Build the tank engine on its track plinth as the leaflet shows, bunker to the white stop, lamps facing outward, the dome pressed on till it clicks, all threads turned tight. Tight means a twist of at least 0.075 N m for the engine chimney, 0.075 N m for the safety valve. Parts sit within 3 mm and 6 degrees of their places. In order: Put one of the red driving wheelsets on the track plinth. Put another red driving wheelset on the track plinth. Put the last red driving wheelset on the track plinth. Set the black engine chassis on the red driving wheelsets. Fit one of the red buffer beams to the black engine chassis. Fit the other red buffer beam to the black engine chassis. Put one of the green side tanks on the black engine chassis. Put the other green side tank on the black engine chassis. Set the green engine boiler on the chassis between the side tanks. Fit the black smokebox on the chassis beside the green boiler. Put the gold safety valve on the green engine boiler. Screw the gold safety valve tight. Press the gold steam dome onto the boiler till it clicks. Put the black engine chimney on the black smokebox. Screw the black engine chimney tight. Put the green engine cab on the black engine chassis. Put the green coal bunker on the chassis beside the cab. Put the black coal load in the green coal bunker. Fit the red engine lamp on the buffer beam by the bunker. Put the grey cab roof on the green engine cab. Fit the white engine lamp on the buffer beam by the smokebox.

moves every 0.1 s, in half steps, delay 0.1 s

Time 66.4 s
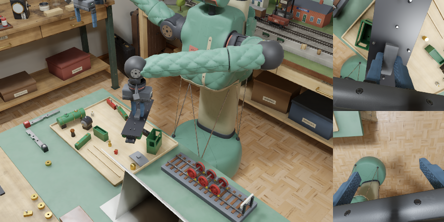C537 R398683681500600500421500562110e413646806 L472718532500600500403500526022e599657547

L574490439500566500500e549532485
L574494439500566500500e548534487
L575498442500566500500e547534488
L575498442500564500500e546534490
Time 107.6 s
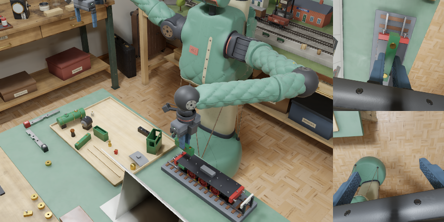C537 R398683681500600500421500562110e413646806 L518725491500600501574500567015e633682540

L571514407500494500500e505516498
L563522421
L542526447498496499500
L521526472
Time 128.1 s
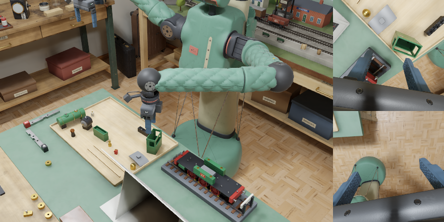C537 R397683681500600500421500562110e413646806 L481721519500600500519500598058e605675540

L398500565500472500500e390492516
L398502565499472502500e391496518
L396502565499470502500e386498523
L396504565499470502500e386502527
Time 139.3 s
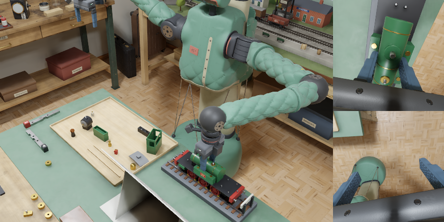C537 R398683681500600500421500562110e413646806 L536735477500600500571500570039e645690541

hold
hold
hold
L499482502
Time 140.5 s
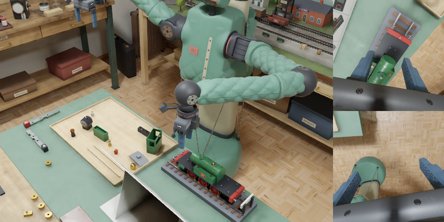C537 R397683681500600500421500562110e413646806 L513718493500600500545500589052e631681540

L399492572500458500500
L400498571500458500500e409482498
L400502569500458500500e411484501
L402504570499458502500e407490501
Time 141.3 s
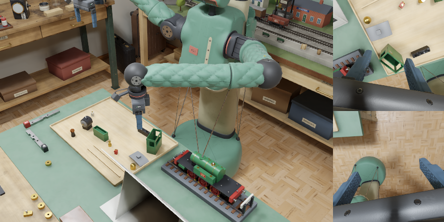C537 R397683681500600500421500562110e413646806 L469719524500600499483501599061e597673541

L402516570500458500500
L403516568499458502500e394496524
L401518571499458502500e389496531
L402518570499458502500
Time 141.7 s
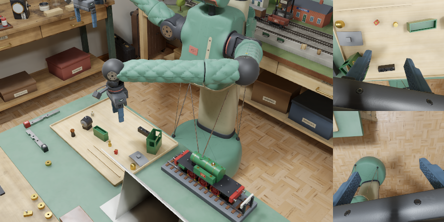C537 R397683681500600500421500562110e413646806 L446724539500600500452500588061e576671545

L402522570500460500500
L404524566500460500500
L403528568499458502500
L413530561499462502500
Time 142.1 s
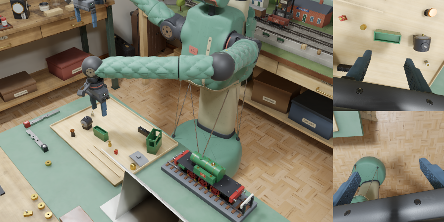C537 R397683681500600500421500562110e413645806 L427728552501600500431501572061e554671553

L421532556499466502500
L441530543499476502500
L466524526501486503500
L485514513501492503500
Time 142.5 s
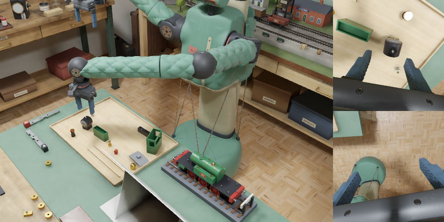C537 R397683681500600500421500562110e413645805 L409737565501600500414501552061e537675562

hold
hold
hold
hold
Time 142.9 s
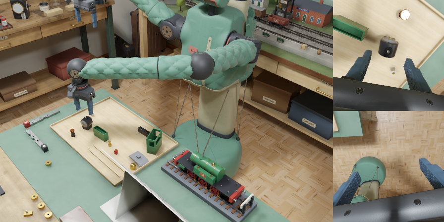C537 R398683681500600500421500562110e413645805 L408738566500600500413500549061e535676563

hold
hold
L505496498
hold
hold
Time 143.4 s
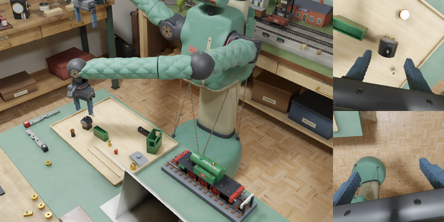C537 R397683681500600500421500562110e413645805 L408738565500600500413500550061e535676563

hold
L504512502e483510508
L504528502e482518505
L502540501
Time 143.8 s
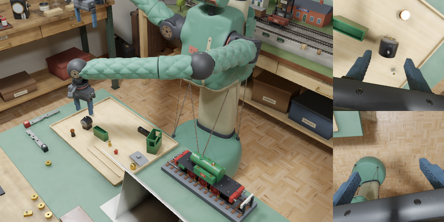C537 R398683681500600500421500562110e413645805 L408739565500600500413500550061e535676563

L503550499
L504550500
L504546500
L504536502
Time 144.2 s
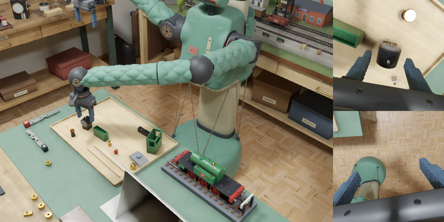C537 R397683681500600500421500562110e413645805 L408750565500600500413500550061e535680561

L504522502500500500460
L502508501500500500460
L502500501500500500460
L502498501500500500490
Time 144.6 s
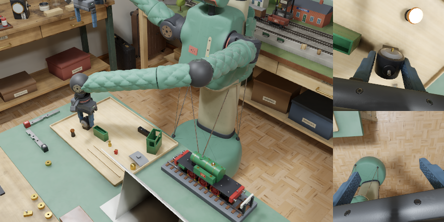C537 R398683681500600500421500562110e413645805 L408756565500600500413500550044e534684561

L503498499500500500490
L504498500500500500490
hold
hold
L502498501
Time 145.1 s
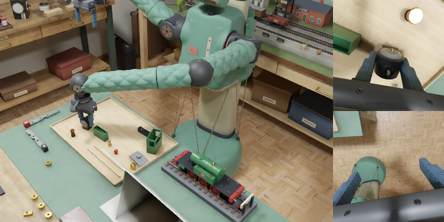C537 R397683681500600500421500562110e413645805 L408756565500600500413500550043e534684561

hold
hold
L504478500
L508456497500502500500
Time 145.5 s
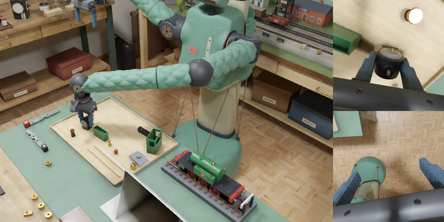C537 R398683681500600500421500562110e413645805 L408756565500600500413500549043e534684561

L526432487499510502500
L547416475500520500500
L570416457500530500500
L582430450500538500500
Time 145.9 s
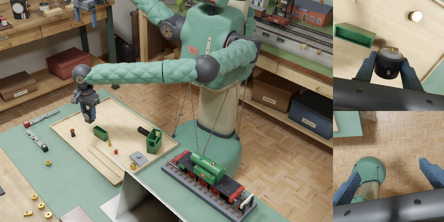C537 R398683681500600500421500562110e413645805 L414741561500600500419500558043e540677559

L593444441500544500500
L597452441501544498500
L600460440501544498500e578496470
L601466438500546500500e581500471
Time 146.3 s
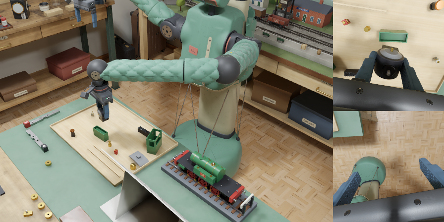C537 R398683681500600500421500562110e413645805 L434730549500600500442500581043e559673550

L601470438500548500500e580506473
L603472437501548498500e580512475
L601476438501546498500e576514478
L601482438500546500500e577516480
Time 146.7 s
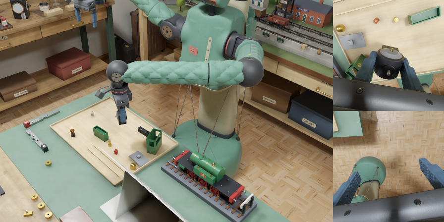C537 R398683681500600500421500562110e413646806 L456724535500600500474500597043e580672544

L601484438500546500500e580518484
L601486438500546500500e572520487
L603488437501548498500e575520490
L603492437501548498500e574522492
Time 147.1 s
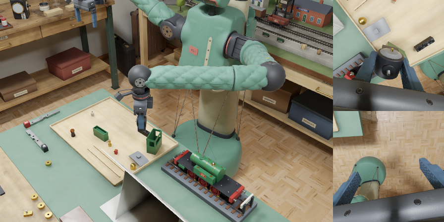C537 R398683681500600500421500562110e413646806 L477722521500600500509500600043e600675540

L601496438500546500500e571522495
L603500437500548500500e572522497
L603506437500548500500
L602510436500546500500
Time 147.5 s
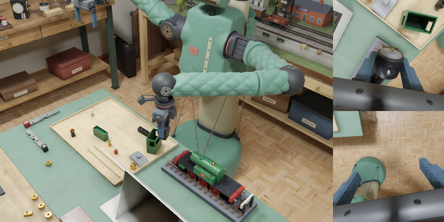C537 R398683681500600500421500562110e413646806 L499722507500600500544500590043e619679539

L595520442500542500500
L582526451500538500500
L554528468498526499500
L530528483498514499500
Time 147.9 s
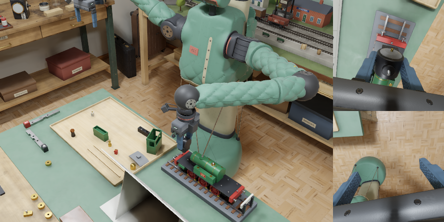C537 R398683681500600500421500562110e413646806 L517727495499600500568500573043e634685540

L511516496
hold
hold
hold
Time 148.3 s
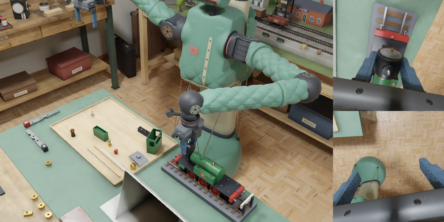C537 R398683681500600500421500562110e413646806 L519730494500600499571500571043e637688540

hold
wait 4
L502500501e486494498
L505502498e490500498
L506504496e488502497
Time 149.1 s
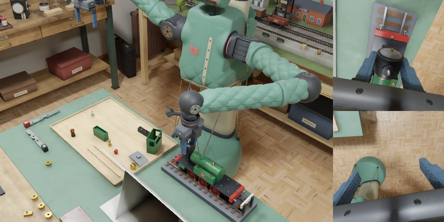C537 R398683681500600500421500562110e413646806 L519730494500600499571500571043e637687540

L506508496e491510496
L506506496e491510496
L505508498e493508497
L504508500
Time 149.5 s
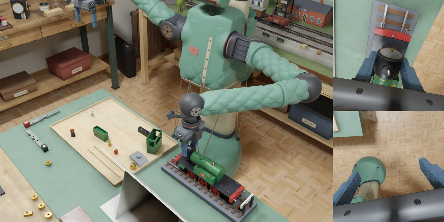C537 R398683681500600500421500562110e413646806 L520732493500600499571500571043e638688540

L504508502
L502506501
L502506501
L502508501
